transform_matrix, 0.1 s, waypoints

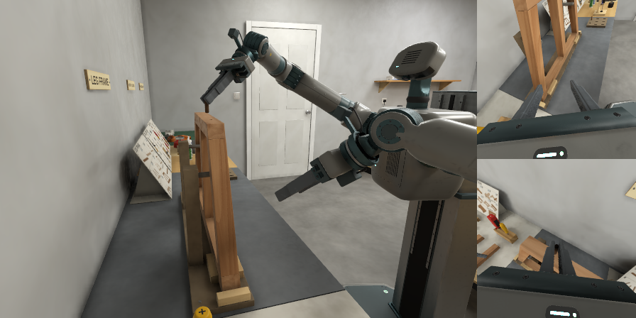R 758 105 489, 59 48 -65, 63 -77 0, 10. L 539 325 280, 56 -53 -64, -71 -70 -5, 72. Base. Camera 664 898 514, 0 -97 -26, -100 0 -1
right matrix: 0.499 0.632 0.592 0.758 0.410 -0.775 0.481 0.105 0.763 0.003 -0.646 0.489; gripper: 0.010
left matrix: 0.421 -0.715 0.558 0.539 -0.487 -0.697 -0.526 0.325 0.765 -0.051 -0.642 0.280; gripper: 0.072
base: 0.000 0.000 0.000

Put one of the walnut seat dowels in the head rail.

right matrix: 0.503 0.633 0.588 0.748 0.415 -0.774 0.479 0.116 0.758 0.003 -0.652 0.474; gripper: 0.000
left matrix: 0.421 -0.715 0.558 0.539 -0.488 -0.697 -0.525 0.324 0.765 -0.052 -0.643 0.280
